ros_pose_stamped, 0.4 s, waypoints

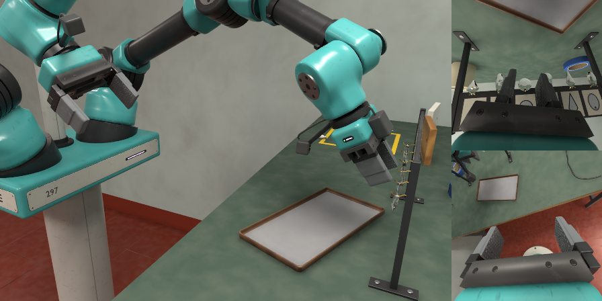R 439 -234 234, 71 9 -69, -7 -98 -19, 94. L 839 -9 128, 54 12 -83, 5 98 17, 38. Camera 902 -656 377, -47 82 -34, 87 49 0
right_pose: {position: {x: 0.4388, y: -0.2338, z: 0.2336}, orientation: {x: -0.918, y: 0.066, z: -0.384, w: 0.074}}
right_gripper: {position: 0.0940}
left_pose: {position: {x: 0.8388, y: -0.0094, z: 0.1284}, orientation: {x: 0.047, y: 0.955, z: 0.078, w: 0.281}}
left_gripper: {position: 0.0377}

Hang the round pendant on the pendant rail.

right_pose: {position: {x: 0.4389, y: -0.2338, z: 0.2336}, orientation: {x: -0.918, y: 0.066, z: -0.384, w: 0.074}}
left_pose: {position: {x: 0.7831, y: -0.0088, z: 0.1599}, orientation: {x: 0.095, y: 0.957, z: 0.029, w: 0.274}}
